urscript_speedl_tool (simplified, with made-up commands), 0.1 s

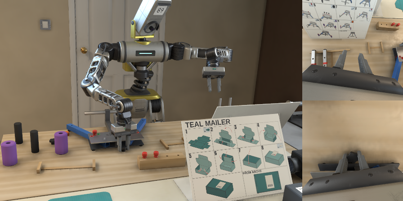R -106 654 1409, 0 100 -1, -86 -1 -50, 29. L 345 417 1649, 3 81 -59, -100 1 -5, 36. Base. Camera 670, 1 28 96, 100 -4 0

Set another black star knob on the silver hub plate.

right: speedl(in_tool([0.000, 0.000, -0.025, 0.00, 0.00, 0.00]), a=5)
right: rq_move(210)
left: speedl(in_tool([0.000, 0.000, 0.000, 0.00, 0.00, 0.00]), a=5)
left: rq_move(171)
set_base([0.000, 0.000, 0.00])
